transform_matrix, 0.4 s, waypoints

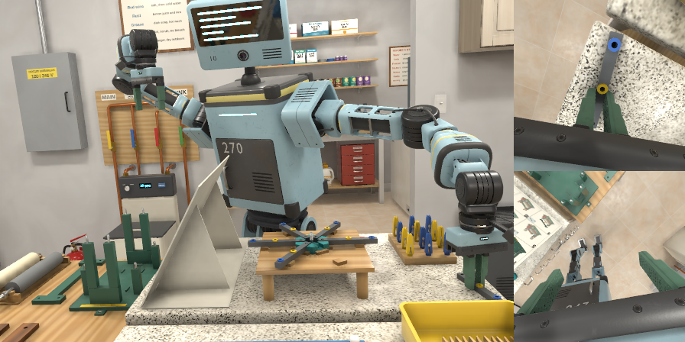R 326 -191 1317, 0 0 -100, 0 -100 0, 110. L 255 771 910, 0 0 -100, 72 -69 0, 13. Base. Camera 1182 954 1336, -76 -63 -18, -63 78 -6
right matrix: 1.000 0.001 0.001 0.326 0.001 -1.000 -0.003 -0.191 0.001 0.003 -1.000 1.317; gripper: 0.110
left matrix: 0.691 0.723 0.000 0.255 0.723 -0.691 -0.004 0.771 -0.003 0.003 -1.000 0.910; gripper: 0.013
base: 0.000 0.000 0.000

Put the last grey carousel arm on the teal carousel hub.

right matrix: 1.000 0.001 0.001 0.326 0.001 -1.000 -0.004 -0.191 0.001 0.004 -1.000 1.317
left matrix: 0.684 0.729 0.003 0.258 0.729 -0.684 -0.005 0.764 -0.001 0.006 -1.000 0.977; gripper: 0.000
